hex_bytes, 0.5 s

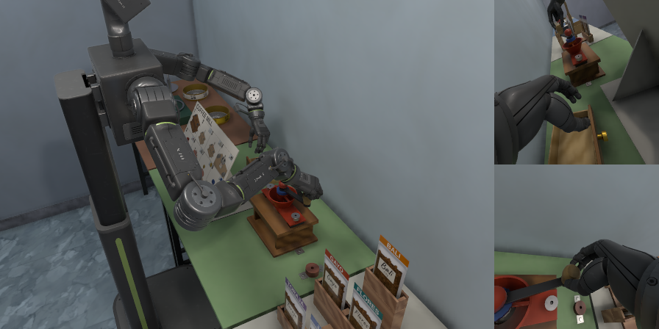R 149 830 1013, 4 96 26, 100 -2 -9, 24, tips 13 20 104, 21 57 106, 4 56 106, -9 36 47, -19 35 42. L -15 900 1402, -28 94 -19, -54 1 84, 38, tips 13 -14 104, 20 -64 105, 5 -65 105, -8 -34 55, -18 -33 50. Base. Camera 1058, -3 57 82, 100 5 0

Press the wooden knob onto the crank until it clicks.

8068027C0800800800E2A7F77CC82480B82780D7FC81E80F8008008008008008008067F9800800800800877800800800800800800800800800800800800800800800800800800
